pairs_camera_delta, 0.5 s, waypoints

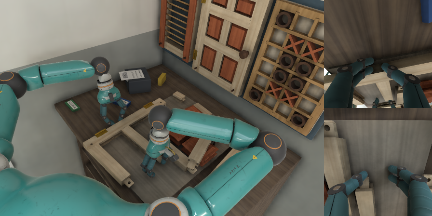R -17 204 861, -6 76 65, -69 44 -57, 46, tips 0 -33 146, 12 31 146, -12 31 146. L -190 50 1017, 18 88 44, 87 -35 35, 18, tips 0 17 145, 12 -17 147, -12 -18 147. Base. Camera 742, 6 -76 -65

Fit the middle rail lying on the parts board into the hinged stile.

R: position x=-7 y=-6 z=+4 rotation rx=+0.9 ry=-1.5 rz=-0.4 grip=+1 thumb thumb_x=+0 thumb_y=+0 thumb_z=+0 index index_x=+0 index_y=+0 index_z=+0 middle middle_x=+0 middle_y=+0 middle_z=+0 | L: position x=+8 y=+4 z=-6 rotation rx=-0.9 ry=+1.0 rz=-0.5 grip=+2 thumb thumb_x=+0 thumb_y=+4 thumb_z=+2 index index_x=+0 index_y=+0 index_z=+0 middle middle_x=+0 middle_y=+3 middle_z=-1 | base forward=+0 left=+0 turn_left=+0.0
